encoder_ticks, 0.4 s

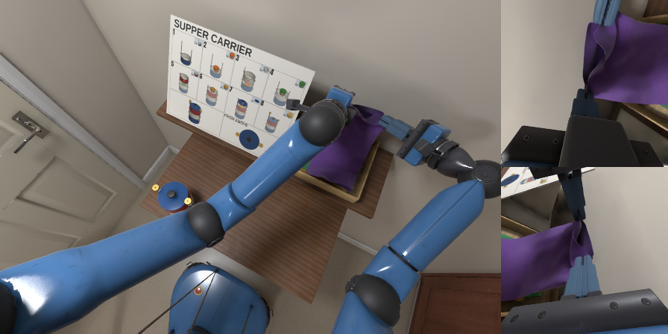R joints 16 48 69 65 -85 59, 764 -199 528, 50 80 -33, 56 0 83, 2. L joints -29 48 81 -18 -75 -69, 761 -77 534, 83 -10 -55, -55 0 -83, 2. Torso joints 841. Base. Camera 293 -51 1037, 36 17 -92, 47 -88 2
2228,2597,2833,2791,1076,2724,2,1723,2590,2969,1838,1198,1265,2,841,0,0,2048

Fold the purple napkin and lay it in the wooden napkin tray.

2221,2624,2777,2794,1097,2695,3,1732,2610,2929,1833,1219,1270,3,841,0,0,2048
